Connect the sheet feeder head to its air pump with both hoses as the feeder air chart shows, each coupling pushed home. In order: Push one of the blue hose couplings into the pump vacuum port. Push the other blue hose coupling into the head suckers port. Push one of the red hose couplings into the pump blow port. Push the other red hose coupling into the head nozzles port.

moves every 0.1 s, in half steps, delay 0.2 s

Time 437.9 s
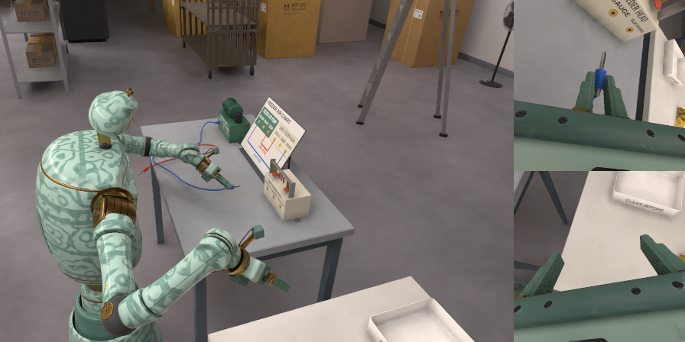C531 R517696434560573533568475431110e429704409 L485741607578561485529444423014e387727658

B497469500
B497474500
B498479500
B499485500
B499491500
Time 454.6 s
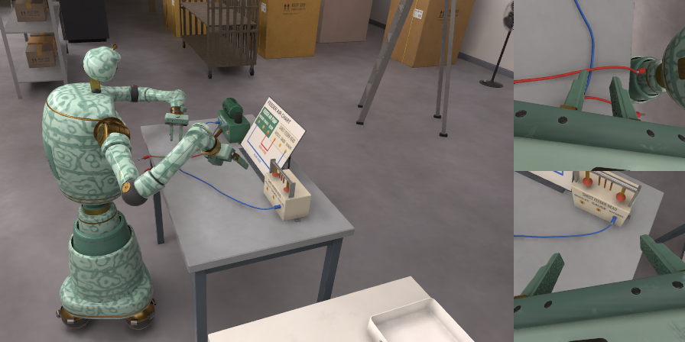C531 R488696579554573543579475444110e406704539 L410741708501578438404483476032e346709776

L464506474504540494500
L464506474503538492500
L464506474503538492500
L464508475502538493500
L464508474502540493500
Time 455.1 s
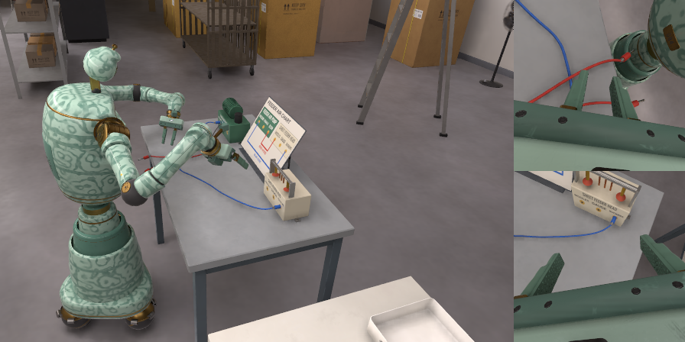C531 R488696579554573543579475444110e406704539 L400742700484581444401490514032e352706773

L464510474502540495500
L464512474502538493500
L464516474502538493500
L464518475500538494500
L467522476500538494500
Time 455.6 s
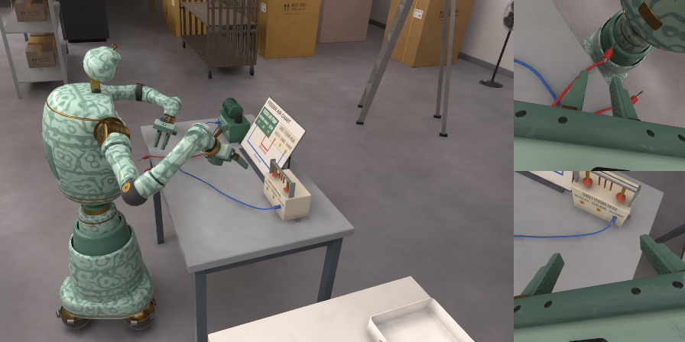C531 R488696579554573543579475444110e406704539 L392745694472583453410495544032e356705770

L470526479500536494500
L477526485500532494500
L486524491500524496500
L492514497501514497500
L497504499
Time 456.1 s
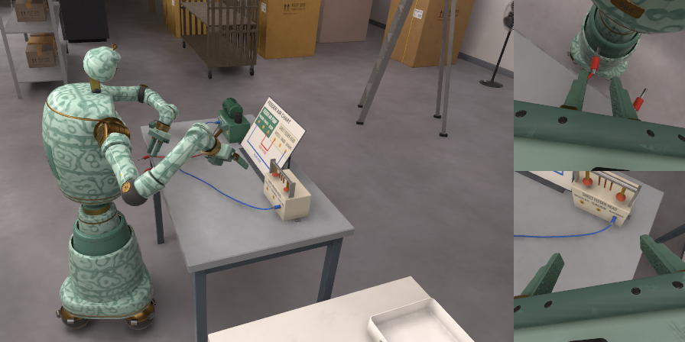C531 R488696579554573543579475444110e406704539 L384751688463585464429499571032e361705766

hold
L500500500
hold
hold
hold
L498500501
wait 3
L493510488500498500496
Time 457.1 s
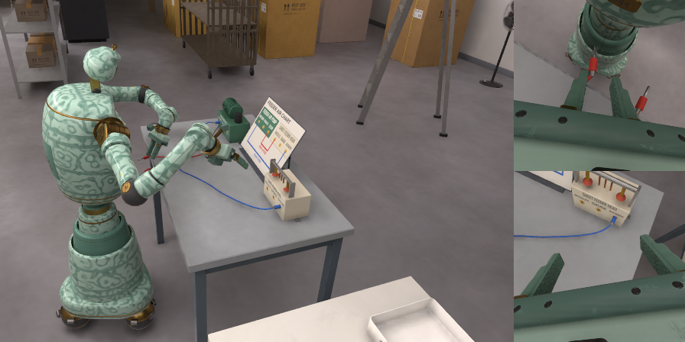C531 R488696579554573543579475444110e406704539 L383754688462586466434500575032e362705765

L486522475499494498500
L481536469499494498500
L483542472502494499500
L486544482e496536489
L492542490
L499536496
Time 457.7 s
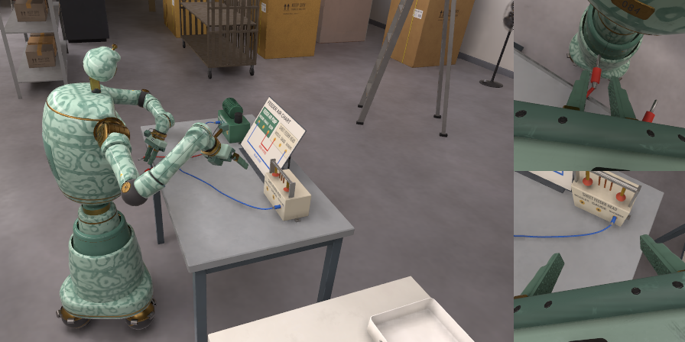C531 R488696579554573543579475444110e406704539 L380760683464586465431500572028e362711763

L500528500499500498500
L501516502
hold
hold
hold
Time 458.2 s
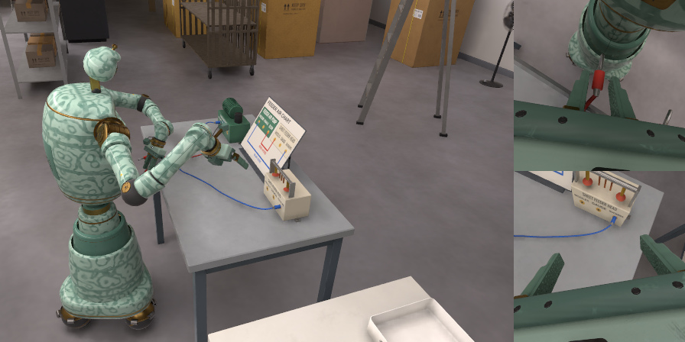C531 R488696579554573543579475444110e406704539 L379769682464586465430500572028e361716761

hold
L498498501500500500472
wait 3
L500496500500498500500
L502478499500494500500
L503458501501488502500
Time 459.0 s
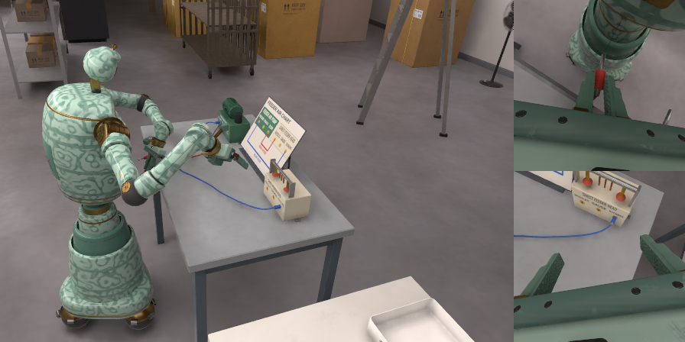C531 R488696579554573543579475444110e406704539 L379769682464586465430500572014e361716762

L508448510500478504500
L514448518498468505500
L522454528497462508500
L527462535498462507500
L530470538498462507500
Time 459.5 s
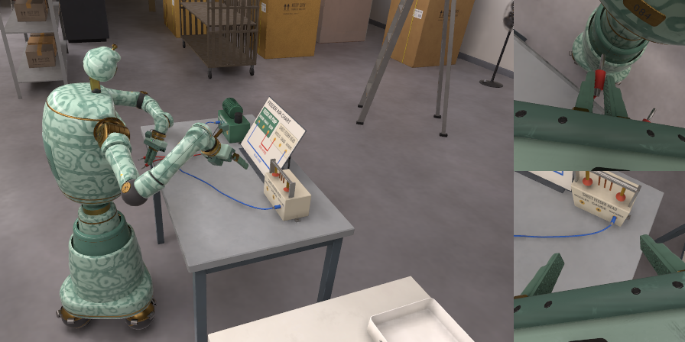C531 R488696579554573543579475444110e406704539 L381759684468586459420499560014e358713766

L531476539498462505500
L531480541496460506500
L532482543496460506500
L532486543496462506500
L531488541496462506500
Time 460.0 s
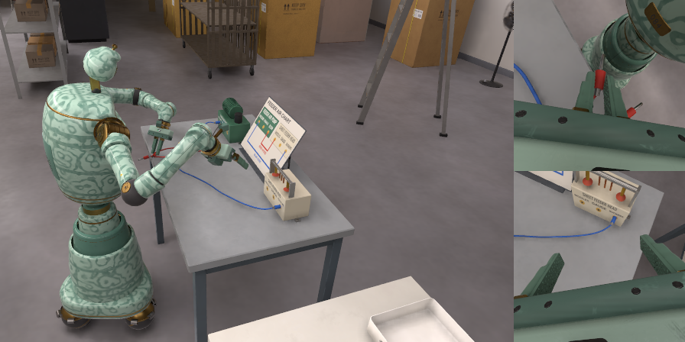C531 R488696579554573543579475444110e406704539 L389751693479583448404495529014e349712773

L533490541496462506500
L534490542496460506500
L534492542496460506500
L534494542495462504500
L534494542495462504500
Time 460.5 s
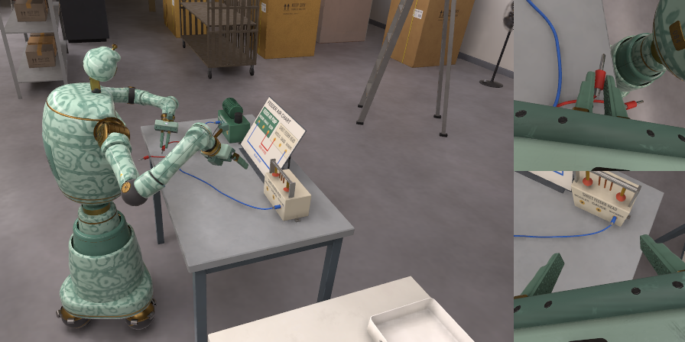C531 R488696579554573543579475444110e406704539 L398748704495580440401489494014e341712777

L534494542495460504500
L534496542495460504500
L534496542494462502500
L535498544493462503500
L535498544493460503500
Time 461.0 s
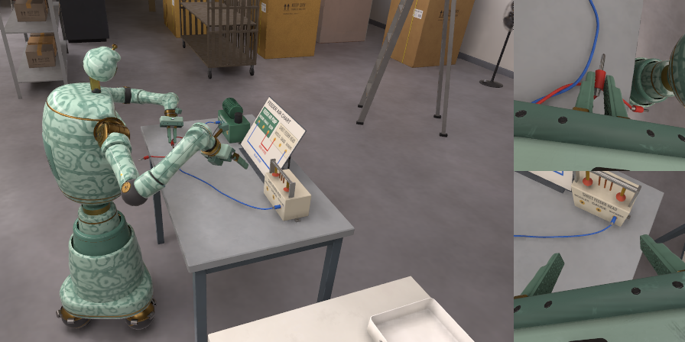C531 R488696579554573543579475444110e406704539 L407746715513577437409484461014e334714780

L535498544494460502500
L534498542494462502500e485514500
L537498544494462500500
L537502544494460500500
L536500546494460500500
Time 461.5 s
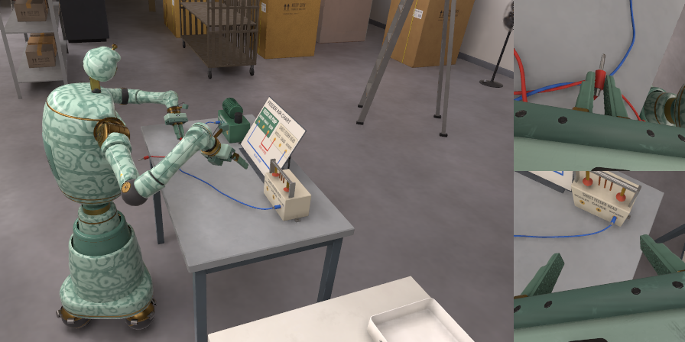C531 R488696579554573543579475444110e406704539 L417746728535573441431478432014e329717780

L535500544492460501500
L537500545492462501500
L537504545494462500500
L538502547493460498500
L538502547493460498500
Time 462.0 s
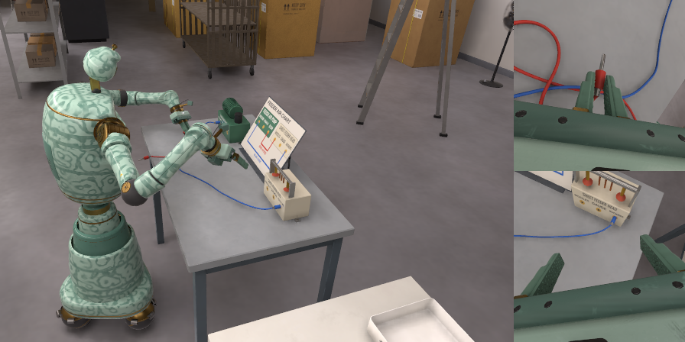C531 R488696579554573543579475444110e406704539 L426746739551570450456472415014e327719780

L538504547495462498500
L540504547494462496500
L540504547494460496500
L541506548492460497500
L543506548494460496500
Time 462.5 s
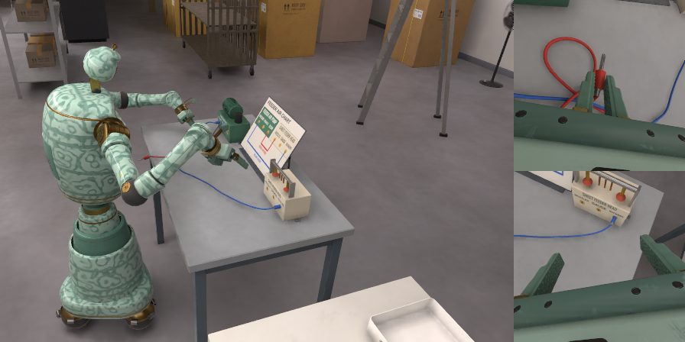C531 R488696579554573543579475444110e406704539 L436747751567566466487466407015e328721779

L546508546494462496500
L546508544494462496500
L546510540496464495500
L540510531496468495500
L533508524497476497500
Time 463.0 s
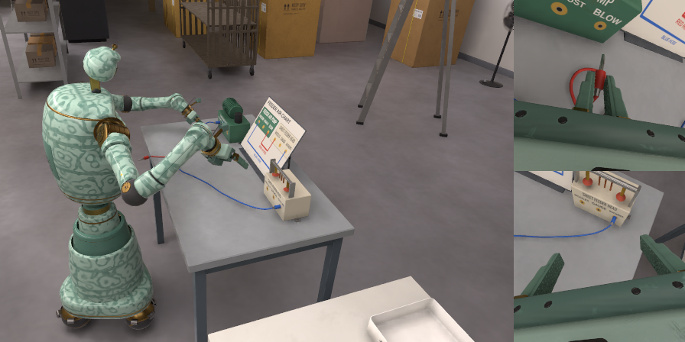C531 R488696579554573543579475444110e406704539 L448748763577562487518459410015e334725775

L520504512499486498500
hold
L500498500
hold
hold
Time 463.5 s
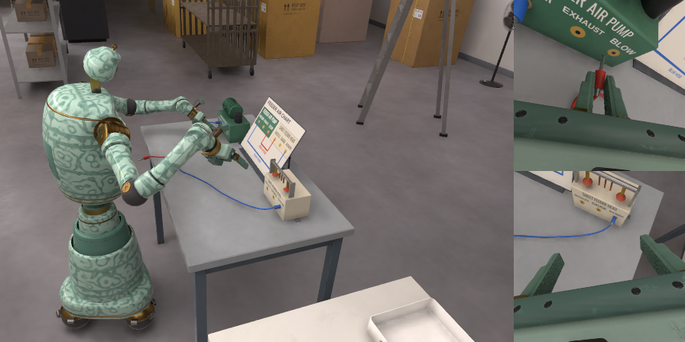C531 R488696579554573543579475444110e406704539 L455750769580560499532456416015e339727771

hold
L504504490500498500500
L513508478500496500500
L519512473501496502500
L521510477
L521506487500498500500
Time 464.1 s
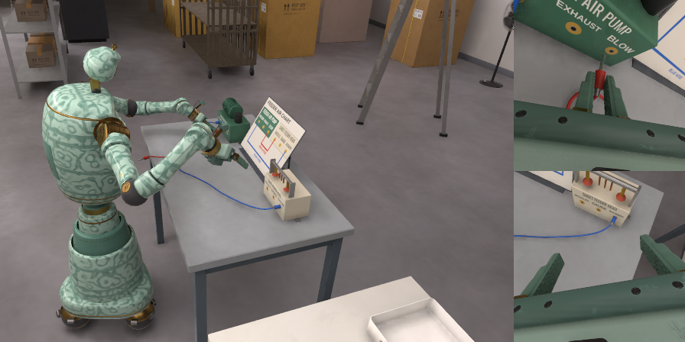C531 R488696579554573543579475444110e406704539 L457751766580561501534456417015e340728770

L522504496
L522500502
L519500505
L518498508
L521498509
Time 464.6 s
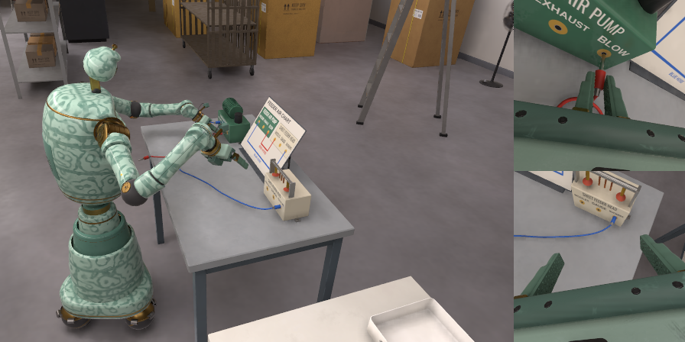C531 R488696579554573543579475444110e406704539 L462753764579561502535456417015e346728766

L521498509
L521498509
L522500511
L522498511
L524500512
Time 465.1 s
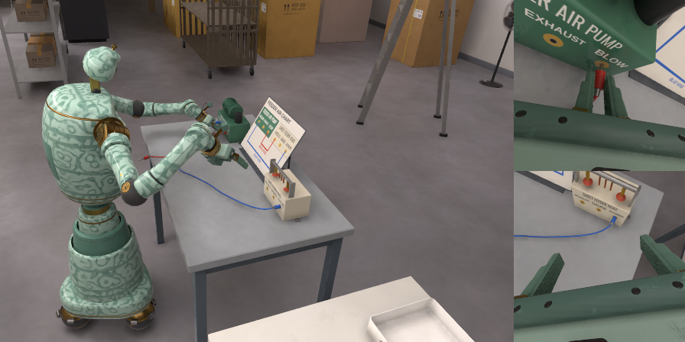C531 R487696579554573543579475444110e406704539 L467753766579562501535456417015e351726764

L527500513
L522500511
L519500510
hold
hold
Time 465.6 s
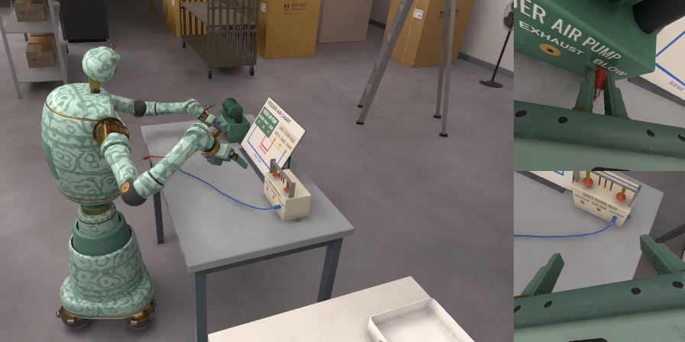C531 R487696579554573543579475444110e406704539 L469753767578562500535456417015e355724762

L509500507503496497500
L499500503
L498500501
hold
hold
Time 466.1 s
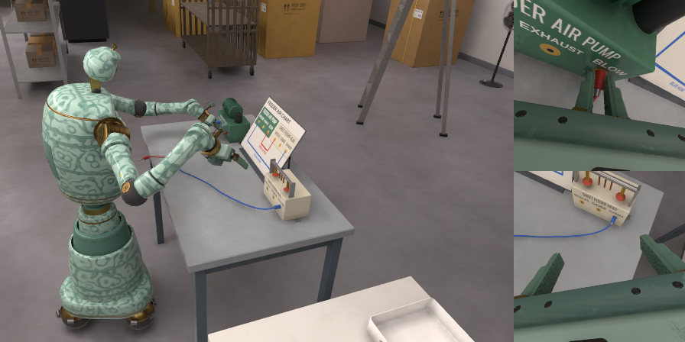C531 R488696579554573543579475444110e406704539 L469753767579562502536457417015e354725763

hold
R500500500500500500460 L500500500500500500517
R500500500500500500460
R498498501500500500460
R498498501500500500464
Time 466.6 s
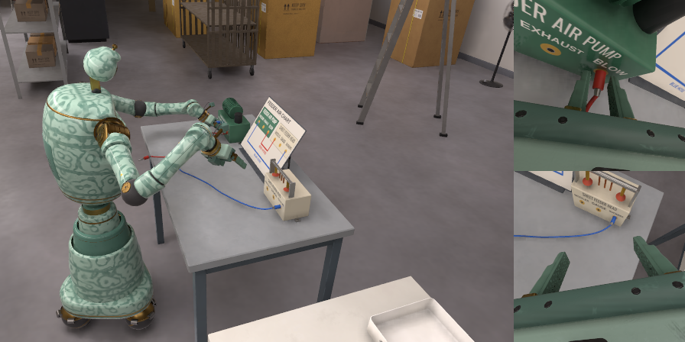C531 R488696579554573543579475444070e406704539 L469753767579562502535457417032e354725763

hold
hold
hold
Re506504504
Re510514509 L498498501
Re513518512
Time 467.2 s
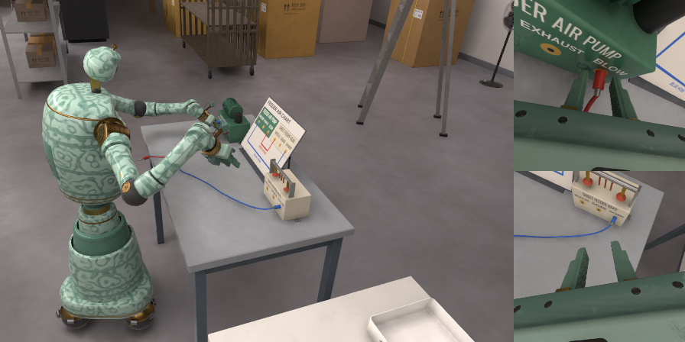C531 R488696579554573543579475444034e406704539 L469753767579561502536457417032e354725763

Re513516512
R494502507500496500500e511516511 L494492500
R479506528501488502500e506516509 L477476503
R462512551501480502500 L458460508502502499500
R446516571501470502500 L438448512509506501500
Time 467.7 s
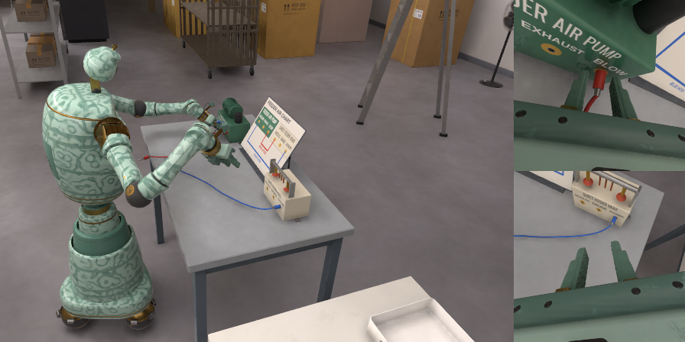C531 R487696580553573543579475445034e409708541 L469753767579561502536457417032e353725763

R437522581501464504500 L422448516516512502500
R434524584500462506500 L411454520520518503500
R434524584500462506500 L404464523522522502500
R434522584500460506500 L400472525523522504500
R435522581500460504500 L398478525523522504500
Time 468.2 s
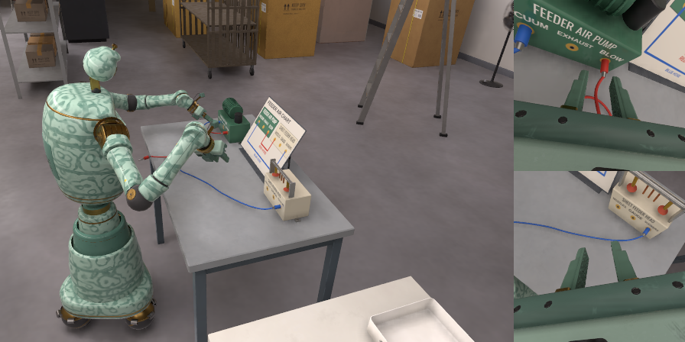C531 R475701597538574555592477467034e408712543 L452741770579562503530466411032e338721775

R436522577500460504500 L397482528525522503500
R437522574500460504500 L397486528523522504500
R437522574500460506500 L401490528521520505500
R439522574500460504500e523486510 L411492525519518503500
R439522574500460504500 L426496521516514502500
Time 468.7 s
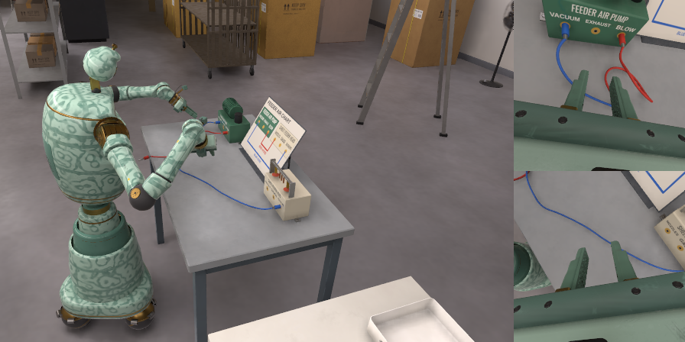C531 R459708618514576563598481500034e411712544 L426735777578563502512488402032e313714784

R440520571500462504500 L446498515512510502500
R446520564500464504500 L471498509
R450518559499466503500e531460513
R451518556499468503500e543502537
R449518561499466503500
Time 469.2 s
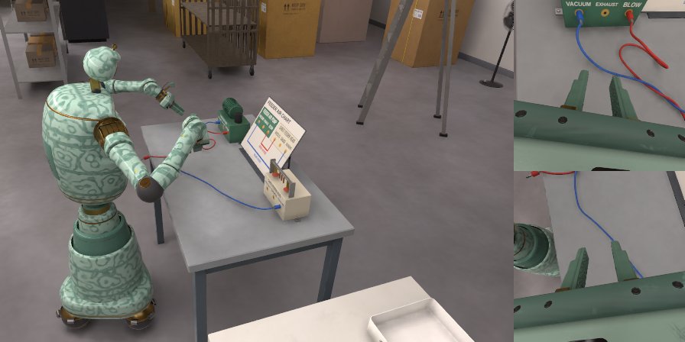C531 R443714637490578562593485534034e417703546 L410734781577564502502500400032e296706786

R445520567499462503500
R443522568496462501500
R442522566496462501500
R441522564496462501500
R443524563496460501500
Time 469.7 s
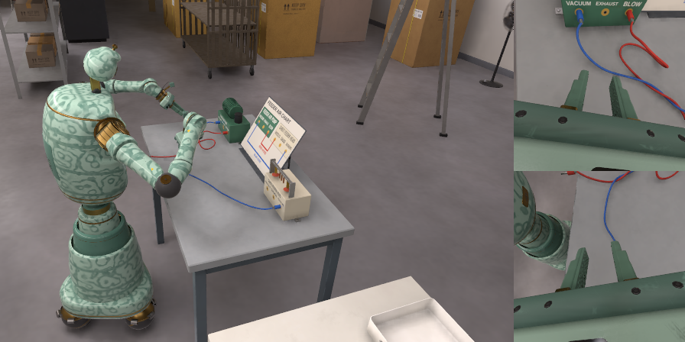C531 R430720653469579553578489562034e431710562 L410734782577564502502500400032e296706786

R443524563496462500500
R444524565497462499500
R443524563497462499500
R443526563498462501500
R446528564496462500500e506510603
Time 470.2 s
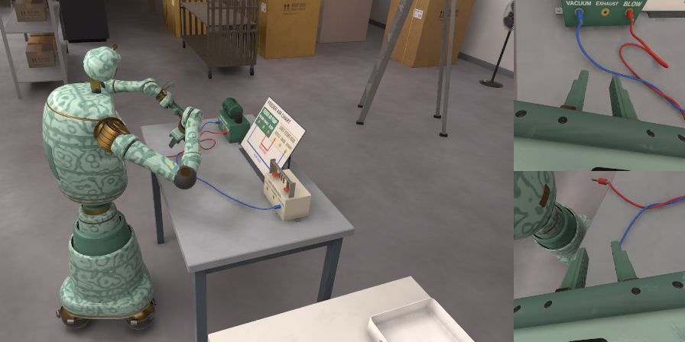C531 R415726670453580536552492585034e441716587 L410734782576564502502500400032e296706786

R444528565496462500500
R444528565497464499500
R444530565499464498500
R444532565499462496500
R443534568497462497500
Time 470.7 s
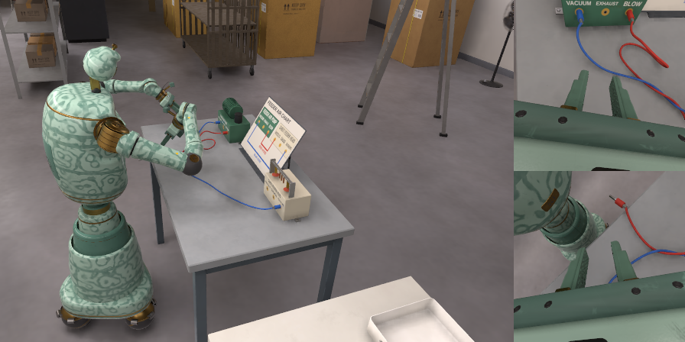C531 R401734687444581514520496598034e443717614 L410734782576564502502500400032e296706786

R443536568497464497500e467490606
R445540567499464498500e458492601
R446542564501464497500e450490595
R452544553501470497500
R461544537499476498500
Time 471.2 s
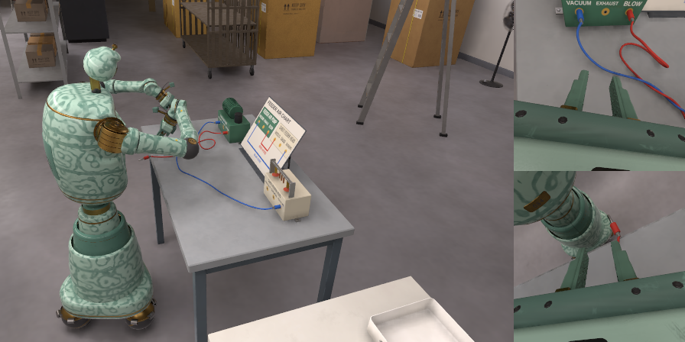C531 R386743705444583492485499599034e436714642 L410734782576564502502500400032e296706786

R478532520499484498500
R492514507
hold
hold
R497500499502500499494
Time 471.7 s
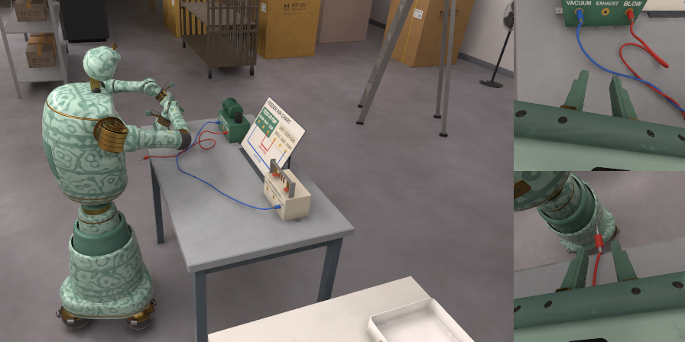C531 R378752714449584480466501594034e427712656 L410734782577564502502500400032e296706786

R489512494
R480524487
R474538484503500501500
R478546487
R486546491
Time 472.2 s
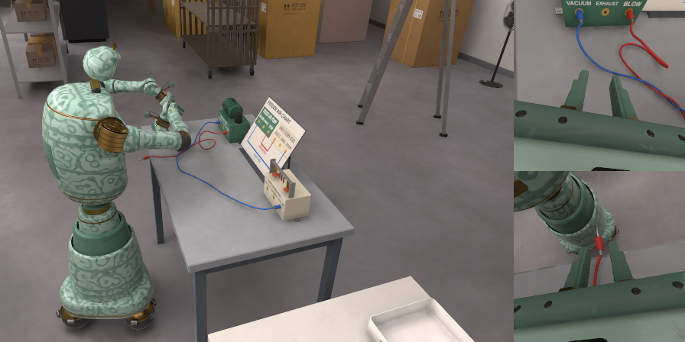C531 R376755713449584481466500594028e426715654 L410734782577564502502500400032e296706786

R491542495
R497536497
R500528500
R500516500
hold
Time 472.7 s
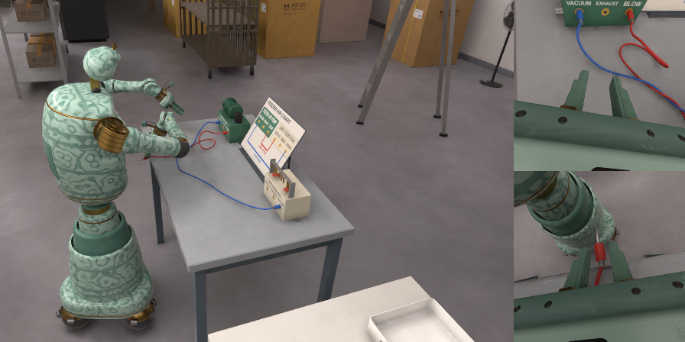C531 R373766710448584482466499594028e424721652 L410734782577564502502500400032e296706786

hold
hold
hold
R502498499500500500472
hold
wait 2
